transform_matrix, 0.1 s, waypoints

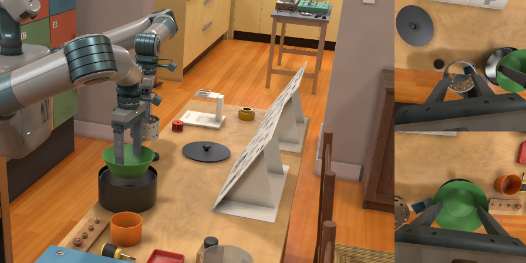R 431 -20 144, 1 -1 -100, -15 -99 1, 107. L 419 183 190, 0 0 -100, 20 -98 0, 65. Base. Camera 898 -1445 846, -17 91 -37, 98 21 6
right matrix: 0.989 -0.147 0.014 0.431 -0.147 -0.989 -0.009 -0.020 0.015 0.007 -1.000 0.144; gripper: 0.107
left matrix: 0.980 0.197 0.001 0.419 0.197 -0.980 -0.004 0.183 0.000 0.004 -1.000 0.190; gripper: 0.065
base: 0.000 0.000 0.000

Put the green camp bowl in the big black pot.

right matrix: 0.988 -0.154 0.001 0.429 -0.154 -0.988 -0.003 -0.015 0.001 0.003 -1.000 0.100; gripper: 0.112
left matrix: 0.981 0.196 -0.001 0.419 0.196 -0.981 -0.002 0.182 -0.002 0.002 -1.000 0.191; gripper: 0.069
